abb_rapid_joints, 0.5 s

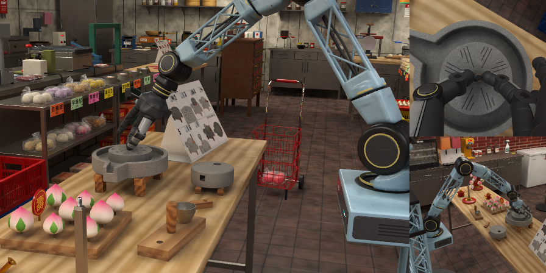R joints 26 28 13 101 19 27 36, 824 -139 145, 48 13 -87, 38 -92 7, 11, tips 0 -18 176, 30 96 176, 0 17 178, -30 107 171. Torso joints 378. Camera 313 1403 539, 17 -96 -22, -98 -18 3
MoveAbsJ [25.6,28.0,13.1,101.3,19.4,26.7,35.5], vmax, fine, tool0;
g_MoveTo 11.2;
Set_thumb [0.0,-17.6,175.8];
Set_index [30.3,95.7,175.8];
Set_middle [0.0,16.8,178.1];
Set_ring [-30.3,107.5,170.7];
Set_torso [377.6];

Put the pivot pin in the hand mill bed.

MoveAbsJ [24.3,25.7,12.6,102.3,19.2,27.6,37.1], vmax, fine, tool0;
g_MoveTo 23.0;
Set_thumb [0.0,-24.3,175.8];
Set_index [30.3,111.3,166.9];
Set_middle [0.0,22.6,177.8];
Set_ring [-30.3,117.0,163.7];
